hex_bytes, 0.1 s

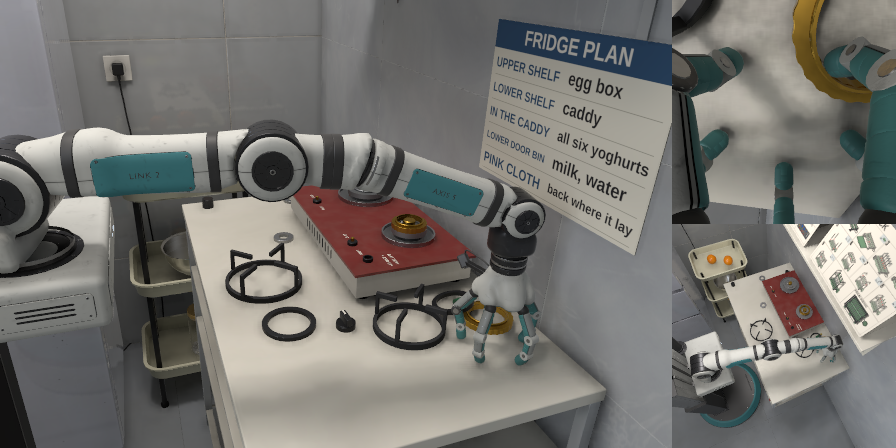R 299 609 821, 0 100 -1, 93 0 -36, 100, tips 0 -58 147, 55 -18 147, 34 47 147, -34 47 147, -55 -18 147. Base. Camera 626, 1 42 91, 100 -2 0

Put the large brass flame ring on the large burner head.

7B380D8028008008005D8800800800800800800800800800800800800800800800800800800
